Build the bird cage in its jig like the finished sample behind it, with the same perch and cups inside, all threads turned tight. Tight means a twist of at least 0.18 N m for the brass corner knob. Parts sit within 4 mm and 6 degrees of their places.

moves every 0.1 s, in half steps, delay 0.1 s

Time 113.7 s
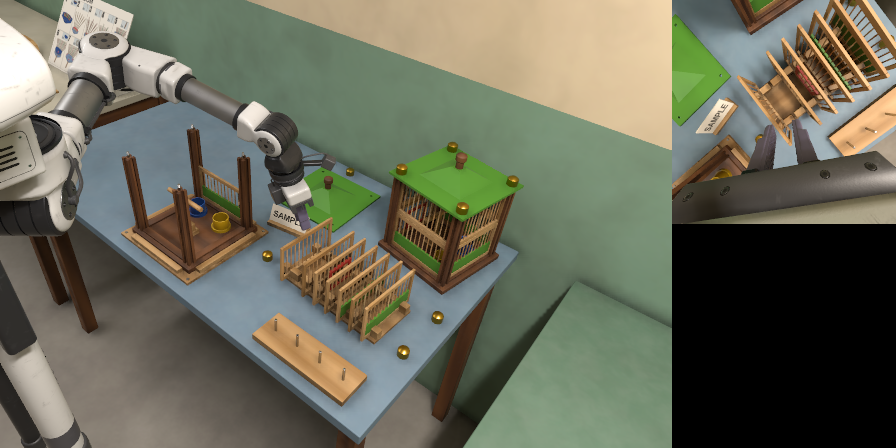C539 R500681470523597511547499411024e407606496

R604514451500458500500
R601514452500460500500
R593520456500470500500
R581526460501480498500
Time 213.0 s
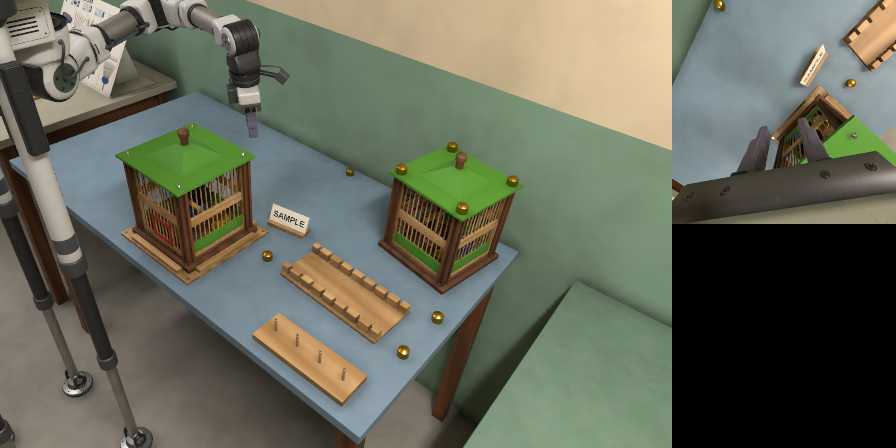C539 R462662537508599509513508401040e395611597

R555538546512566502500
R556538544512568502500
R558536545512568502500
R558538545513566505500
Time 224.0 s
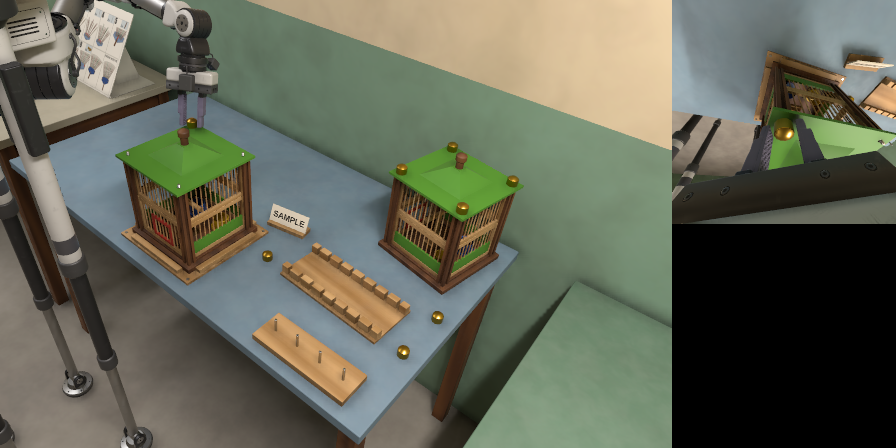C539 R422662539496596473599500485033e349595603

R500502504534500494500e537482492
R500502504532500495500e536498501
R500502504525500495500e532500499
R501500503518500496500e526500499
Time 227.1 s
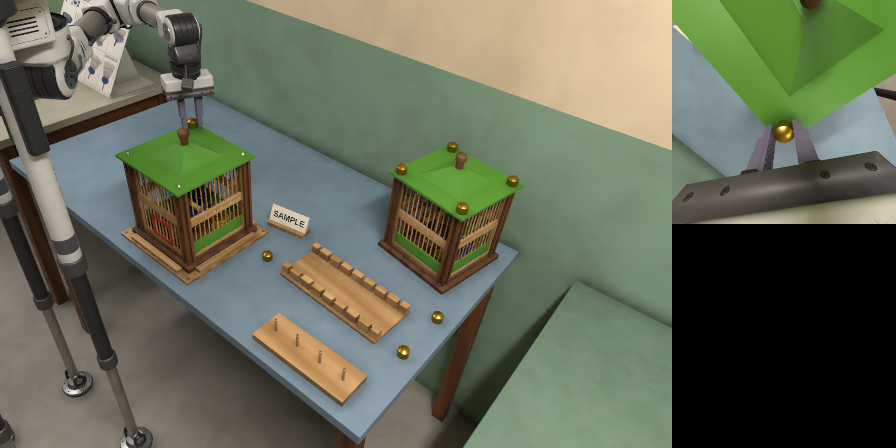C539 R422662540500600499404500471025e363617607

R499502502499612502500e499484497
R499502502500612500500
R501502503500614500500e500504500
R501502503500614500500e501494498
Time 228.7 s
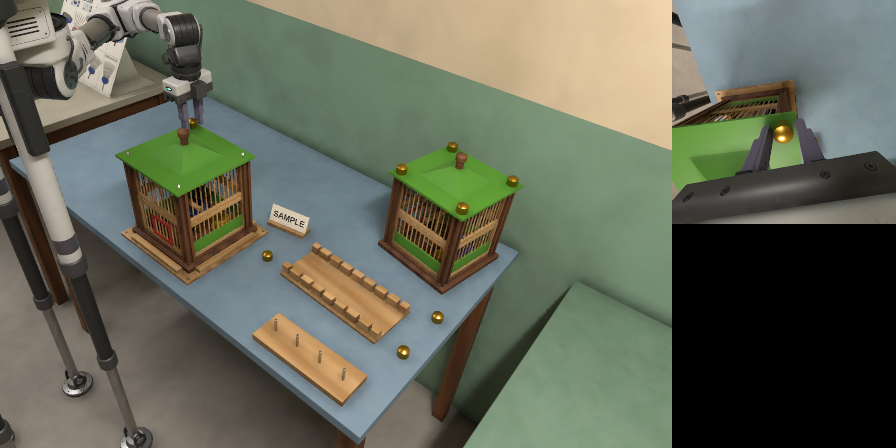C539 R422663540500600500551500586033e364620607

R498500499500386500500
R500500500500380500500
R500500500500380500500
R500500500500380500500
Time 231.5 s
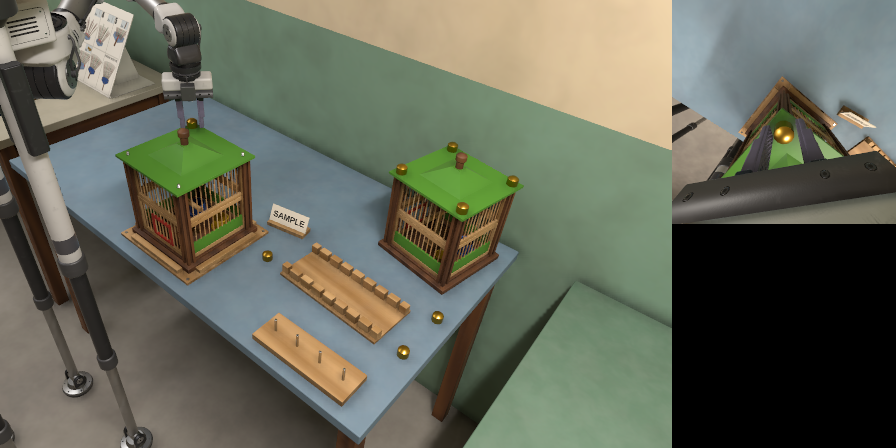C539 R422663540500600499592500539025e357590602

hold
hold
hold
hold
R500500500500544500500
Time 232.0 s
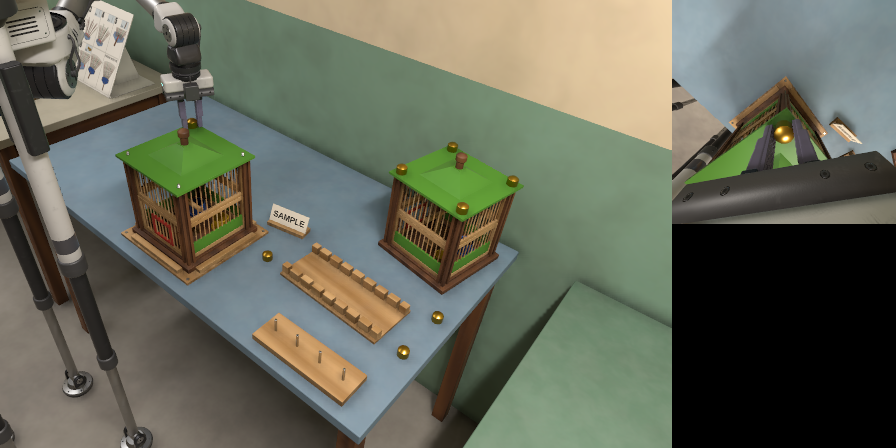C539 R422663540500600499590500544024e357589602

R500500500500588500500
R500500500500616500500e509550516
R500500500500618500500
R500500500500618500500
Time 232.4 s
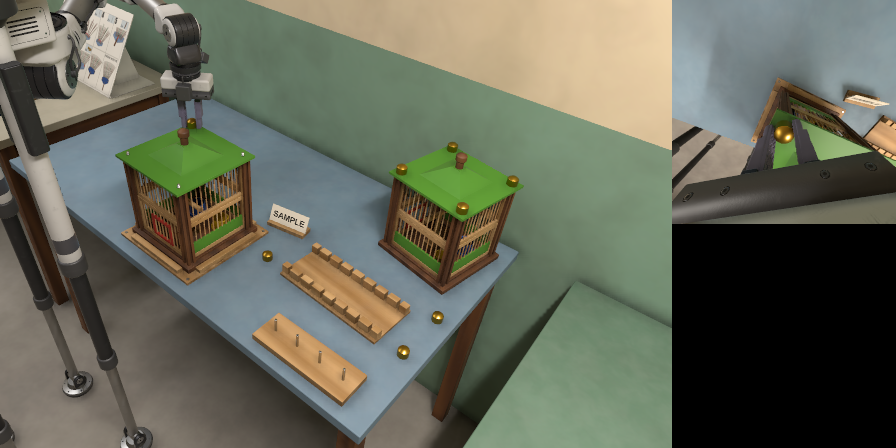C539 R422663540500600499597500478024e358598604

R500500500501616498500e508550512
R500500500501616498500
R500500500500618500500
R500500500500618500500
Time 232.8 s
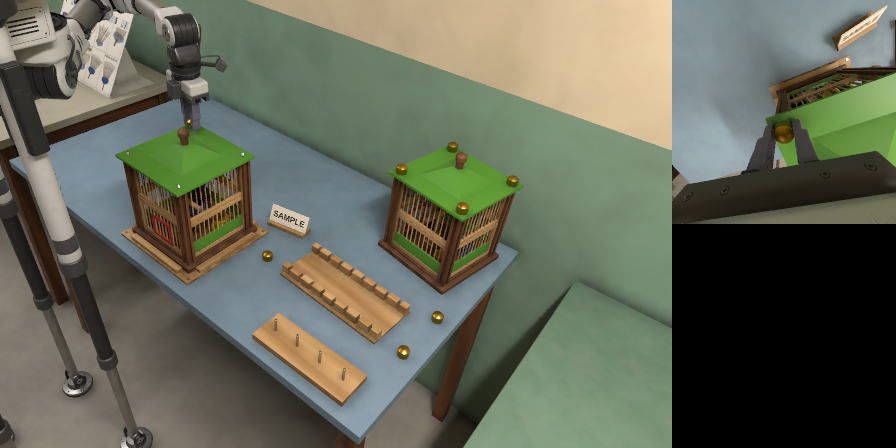C539 R422663540501600499552499414024e360606606

R500500500500618500500
R500500500500618500500e511544504
R500500500500618500500
R500500500500616500500
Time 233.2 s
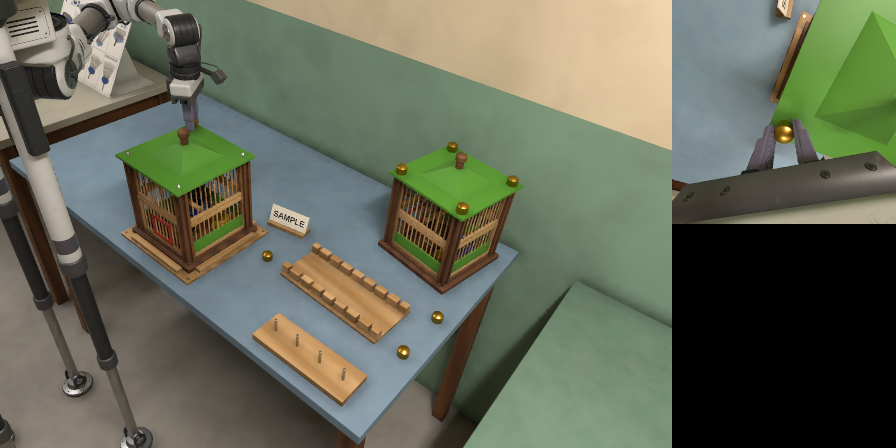C539 R422663540500600499474499404024e362615607

R500500500500616500500e504510500
R500500500500618500500e497496501
R500500500500618500500
R500500500500618500500e504516501
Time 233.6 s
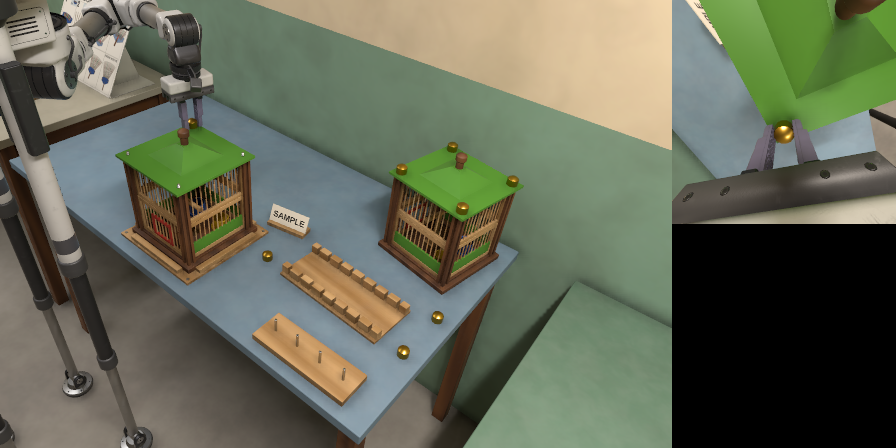C539 R422663540500600499412499452024e362616607

R500500500500618500500e500496500
R500500500500618500500
R500500500500616500500e499502502
R500500500500616500500e497494501
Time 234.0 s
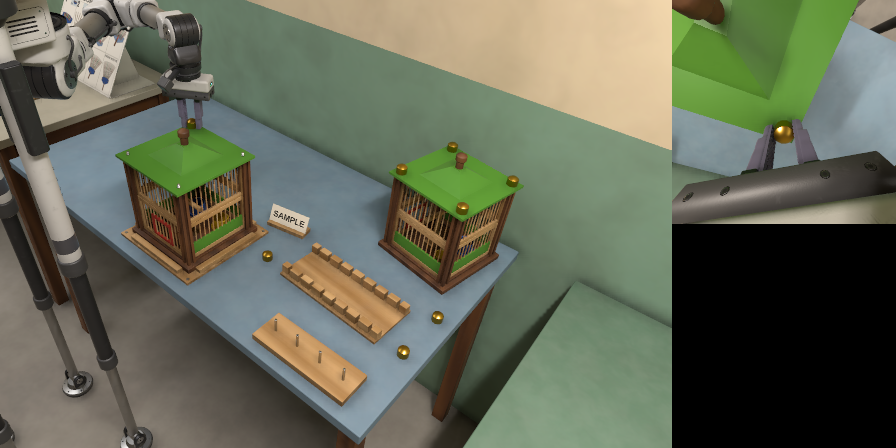C539 R422663540500600499405500530024e363618607

R500500500500618500500
R500500500500618500500e502506501
R500500500500618500500e497494501
R500500500501618498500
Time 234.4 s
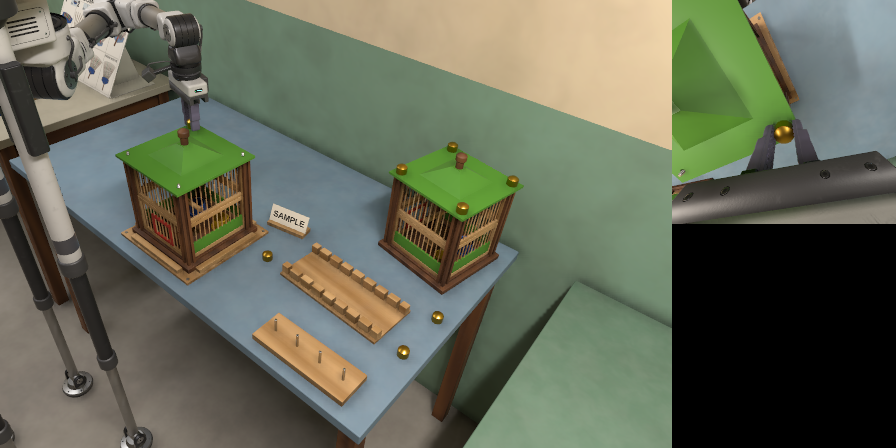C539 R422663540499600499455501589024e363617607

R500500500500618500500e501512503
R500500500500618500500e497496501
R500500500500612500510e496488500
R500500500500588500508
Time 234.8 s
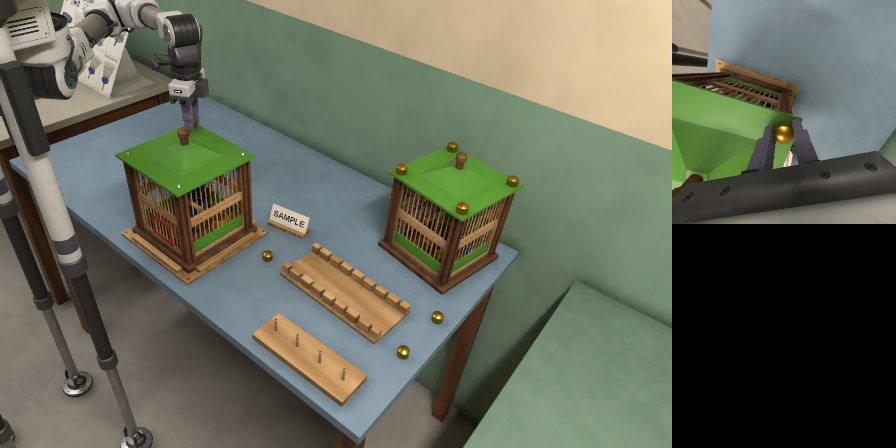C539 R422663540500600499533500594024e363616607

R500500500500558500500
R500500500500524500500
R500500500500492500500
R500500500500446500500
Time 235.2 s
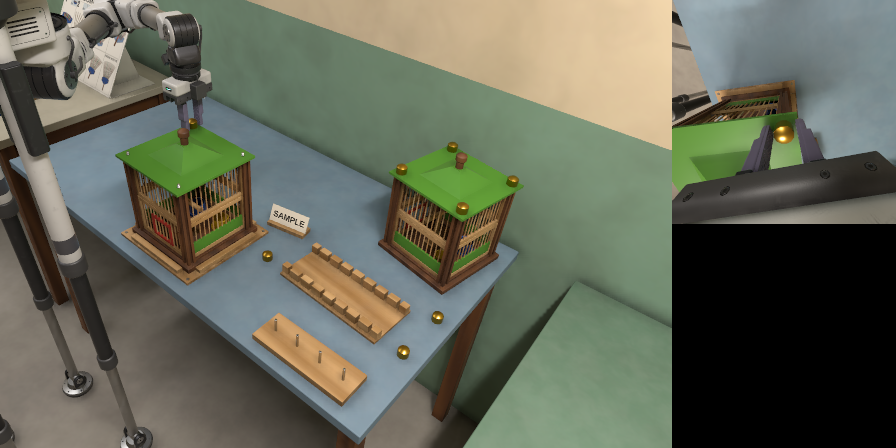C539 R422663540500600499553501585032e363618607

R500500500500408500500
R500500500500386500500
R500500500500382500500
R500500500500380500500
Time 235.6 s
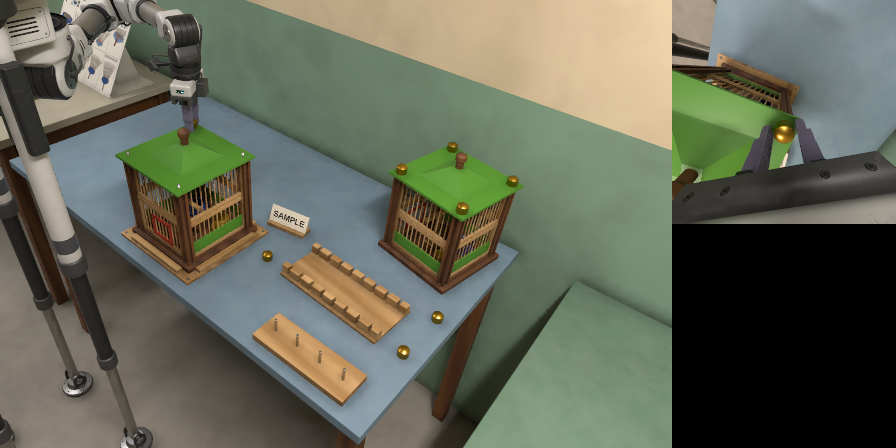C539 R422663540500600499486500599032e362611607

R500500500500380500500
R500500500500380500500
R500500500498380499500
R500500500500380500500
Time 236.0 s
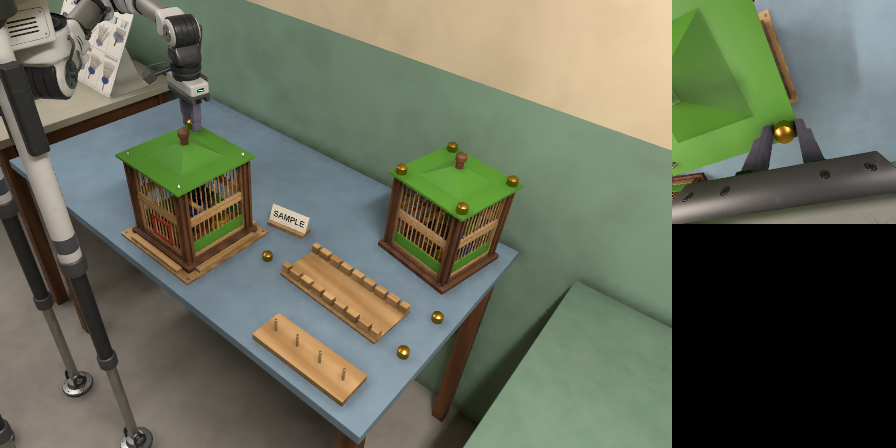C539 R422663540500600499418500557032e360603606

R500500500500380500500
R500500500500382500500
R500500500498382499500
R500500500500382500500e494486498
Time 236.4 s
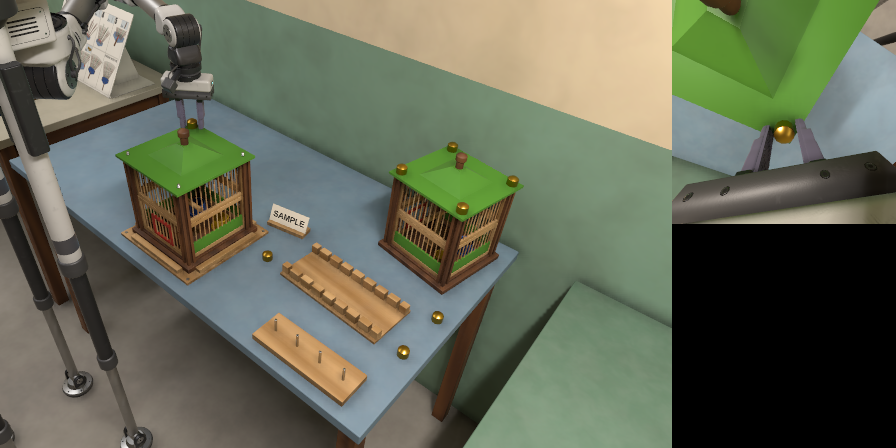C539 R422663540500600499402500479032e358594603

R500500500500380500500
R500500500500380500500e501508503
R500500500500380500500e497500501
R500500500500380500500e502516505
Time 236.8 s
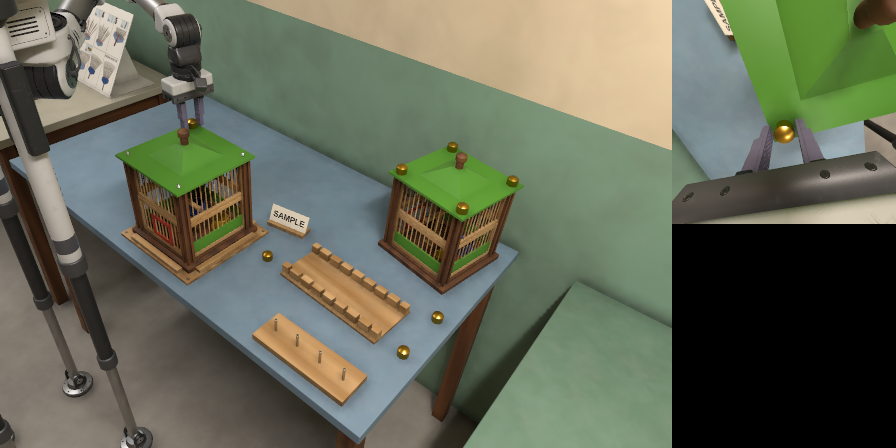C539 R422663540500600499449499414032e358594603

R500500500500380500500e498498499
R500500500500382500500e499504502
R500500500500382500500e500498500
R500500500500380500500e501494498
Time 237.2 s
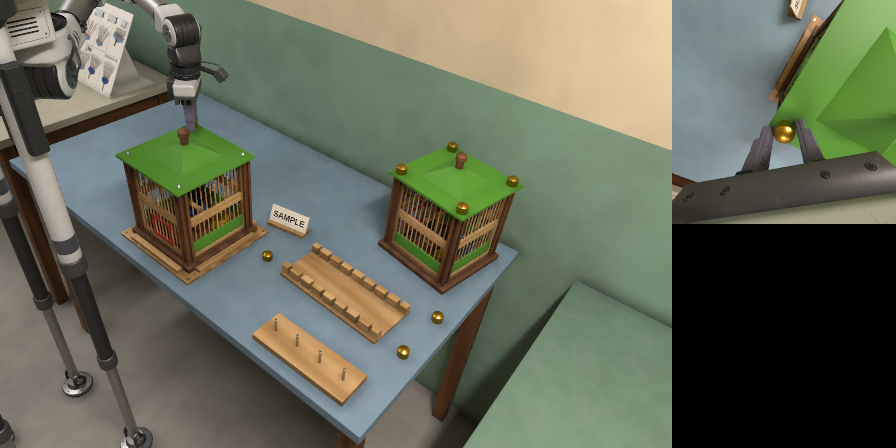C539 R422663540500600499527499404032e358594603

R500500500500380500500e500502500
R500500500500380500500e500492496
R500500500500380500500e502504501
R500500500500380500500e501492496
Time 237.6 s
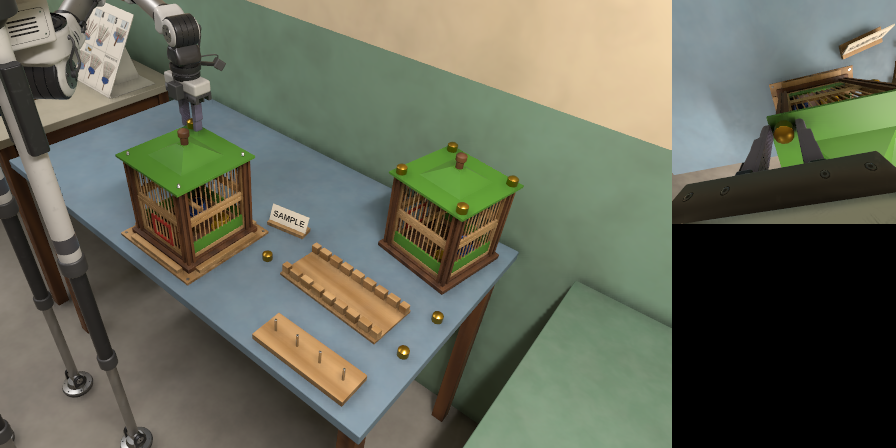C539 R422663540500600499589499455032e357593603

R500500500500382500482e500490496
R500500500500382500500e501494496
R500500500500388500500e501492496
R500500500500426500500
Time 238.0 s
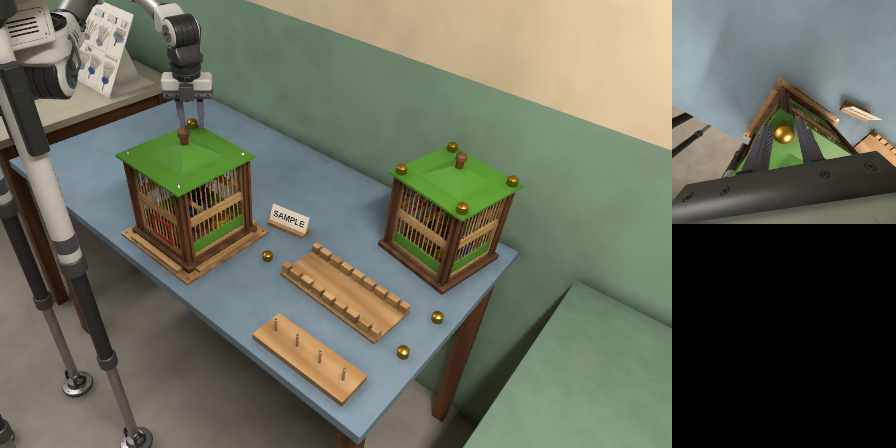C539 R422663540500600499594500533025e357592603

R499500502500468500500
hold
hold
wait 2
R500500500502546501500
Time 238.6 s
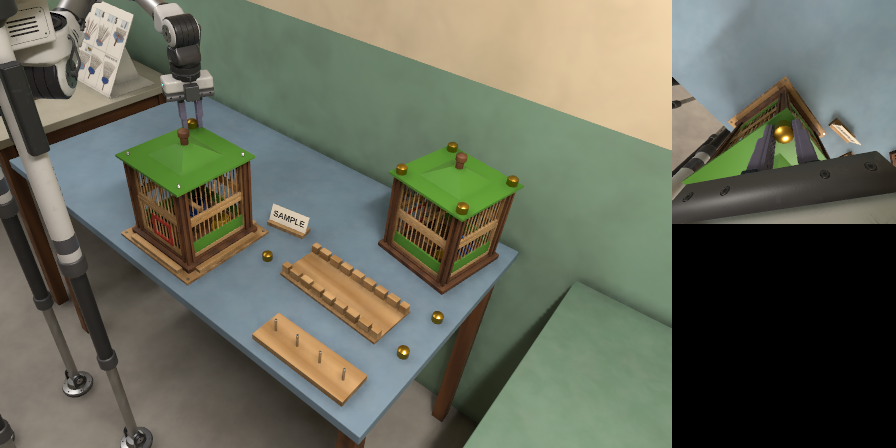C539 R422663540500600499589500546024e357591602

R500500500502590501500e510538512
R500500500500616500500
R500500500500618500500
R500500500500618500500
